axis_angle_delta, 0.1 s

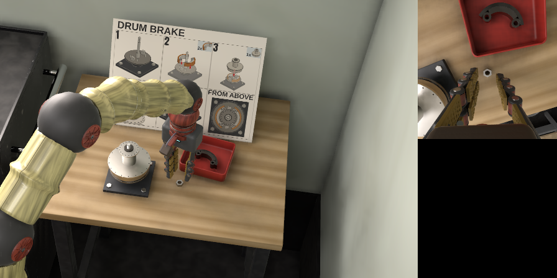R 649 -61 57, 0 0 -100, 7 -100 0, 32. Base. Camera -323 -588 1447, 60 28 -75, 49 -87 7

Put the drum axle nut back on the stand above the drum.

position: -0.1 0.0 -0.2
base: 0.0 0.0 0.0
